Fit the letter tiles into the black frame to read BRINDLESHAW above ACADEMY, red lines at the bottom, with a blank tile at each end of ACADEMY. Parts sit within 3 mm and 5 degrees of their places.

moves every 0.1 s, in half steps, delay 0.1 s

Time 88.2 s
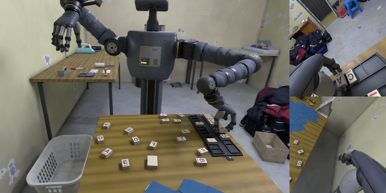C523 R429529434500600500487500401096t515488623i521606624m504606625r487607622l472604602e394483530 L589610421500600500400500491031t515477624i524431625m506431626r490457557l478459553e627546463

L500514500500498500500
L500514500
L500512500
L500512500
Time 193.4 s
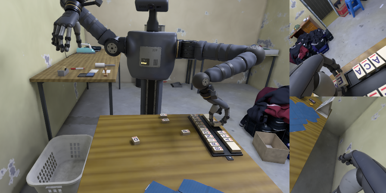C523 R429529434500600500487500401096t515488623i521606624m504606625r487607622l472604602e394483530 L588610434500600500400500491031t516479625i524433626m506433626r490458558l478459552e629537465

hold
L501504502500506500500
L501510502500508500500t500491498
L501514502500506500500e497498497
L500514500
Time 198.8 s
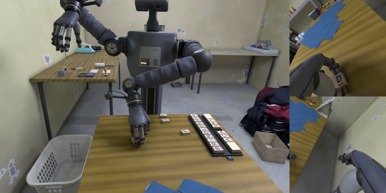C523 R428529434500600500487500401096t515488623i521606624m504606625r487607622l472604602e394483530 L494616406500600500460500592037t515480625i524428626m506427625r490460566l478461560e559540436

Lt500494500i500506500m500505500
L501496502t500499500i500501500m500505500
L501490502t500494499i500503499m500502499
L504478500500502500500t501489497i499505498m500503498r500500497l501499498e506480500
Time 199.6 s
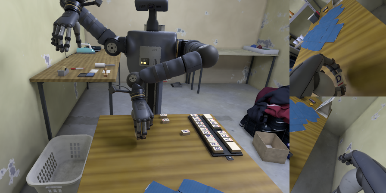C523 R428529434500600500487500401096t515488623i521606624m504606625r487607622l472604602e394483530 L498609407500600500468500595031t515477624i524431626m507431625r490460563l479461557e564535436

L558476512500534500500r500500497l500500498
L563484513500536500500e594472516
L565490514500536500500r500499498l501499498e594476522
L566496516502536499500e596488528
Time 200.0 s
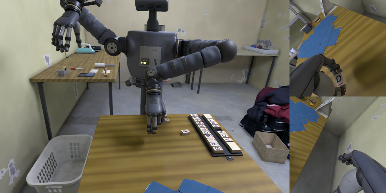C523 R429529434500600500487500401096t515488623i521606624m504606625r487607622l472604602e394483530 L511605409500600500493500600031t515477624i524432626m507431625r490460560l479461555e582529438

L566498516502538499500e594492535
L565498514500538500500r500499499l500499499e593494542
L565500514500536500500e590496547
L564500517500536500500e584498552
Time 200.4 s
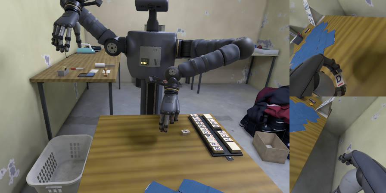C523 R429529434500600500487500401096t515488623i521606624m504606625r487607622l472604602e394483530 L525604413500600500521500598031t515477624i524432626m507431625r490459559l479459553e603527446

L563500515500538500500r499499499l500500499e579498558
L565500514500538500500e580500564
L565500514502536499500e574508566
L566500516502536499500e569522570
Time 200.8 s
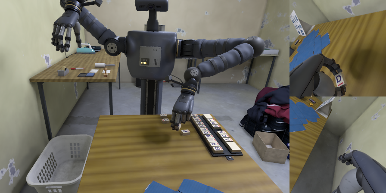C523 R428529434500600500487500401096t515488623i521606624m504606625r487607622l472604602e394483530 L539604416500600500548500588031t515477624i524432626m507431625r490458558l478459552e621527458

L566502516500538500500e564528574
L565500514500538500500e555524571
L565500514500538500500e544522567
L565500514500538500500e536518561
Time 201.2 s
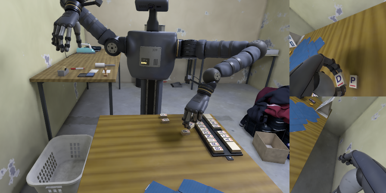C523 R429529434500600500487500401096t515488623i521606624m504606625r487607622l472604602e394483530 L554604420500600500571500571031t515477624i524432626m507431625r490458558l478459552e635532474

L565500514499540498500
L565500514499540498500
L565500514502538499500
L565500514502538499500
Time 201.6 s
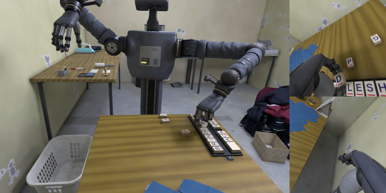C523 R429529434500600500487500401096t515488623i521606624m504606625r487607622l472604602e394482530 L568605423500600500588500548031t515477624i524432626m507431625r490458558l478459552e642535487

L563502515500538500500
L559506514500536500500
L552512513500532500500
L540516510500526500500
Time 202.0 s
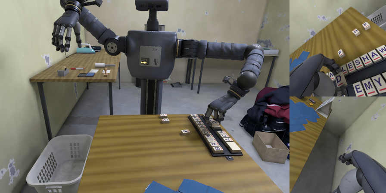C523 R429529434500600500487500401096t515488623i521606624m504606625r487607622l472604602e394482530 L582605426500600500598500522031t515477624i524432626m507431625r490458558l478459552e645537494

L530518506499518498500
L518516504499512498500
L510512503
L504506500502502499500
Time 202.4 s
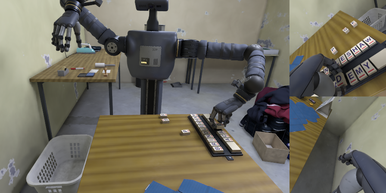C523 R429529434500600500487500401096t515488623i521606624m504606625r487607622l472604602e394482530 L588609427500600499600500510031t515477624i524432626m507431625r490458558l478459552e645538494

hold
hold
hold
L499504503
L499510503500496500500
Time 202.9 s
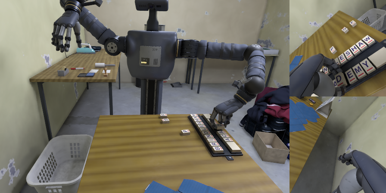C523 R429529434500600500487500401096t515488623i521606624m504606625r487607622l472604602e394482530 L588609427500600500600500510031t515477624i524432626m507431625r490458558l478459552e645538494

L501514502
L500514500
L500512500
L500512500
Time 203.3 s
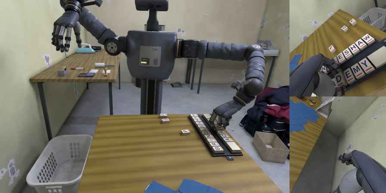C523 R429529434500600500487500401096t515488623i521606624m504606625r487607622l472604602e394482530 L588612427500600500599500511031t515477624i524432626m507431625r490458558l478459552e645539494

L500510500
L500508500
hold
hold
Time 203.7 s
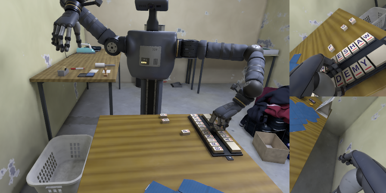C523 R428529434500600500487500401096t515488623i521606624m504606625r487607622l472604602e394482530 L588614427500600500599500511031t515477624i524432626m507431625r490458558l478459552e645539493

L502506499500500500500
hold
hold
L502504499t501493499i500504499
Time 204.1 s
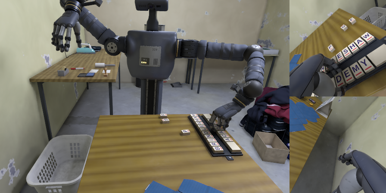C523 R428529434500600500487500401096t515488623i521606624m504606625r487607622l472604602e394482530 L588614427499600500599501511031t515478624i524432626m507432625r490458558l478459552e645539493

L502502499t500498500i500501500m500501500
Lt500501500i500499500m500499500
Lt500502500i500498500m500498500
L500496500t500503500i500497500m500496500
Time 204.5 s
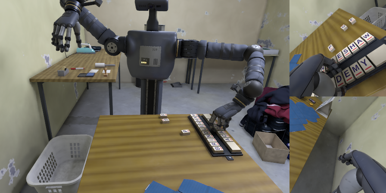C523 R428529434500600500487500401096t515488623i521606624m504606625r487607622l472604602e394482530 L588614427499600500599501511033t515479625i524431626m507431625r490458558l478459552e645539493

L500488500t500504500i500496500m500495501
L500474500t500511500i500487500m500488501r500502503l500501503
L500458500t500512500i500484500m500486501r501503504
L501444502m500489500r500501506
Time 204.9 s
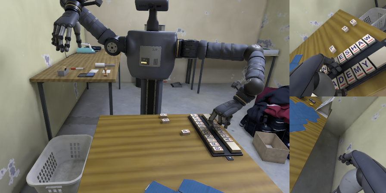C523 R429529434500600500487500401096t515488623i521606624m504606625r487607622l472604602e394482530 L588610427500600500599500511050t515487625i524421626m507421626r490459559l478459554e645539494

L501436502i500495499r500500504l500500502
L500434500r500499503
L500436500r500500502l500500502
L500448500r500500502
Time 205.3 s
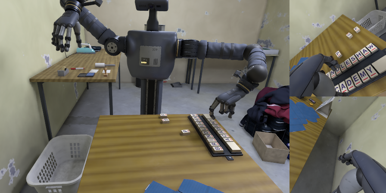C523 R429529434500600500487500401096t515488623i521606624m504606625r487607622l472604602e394482530 L588596427500600500599500511065t515493625i524413625m507413625r490460564l478460556e646538497

L498462501l500500502
L498474501
L500484500l501500501
Ll501501502
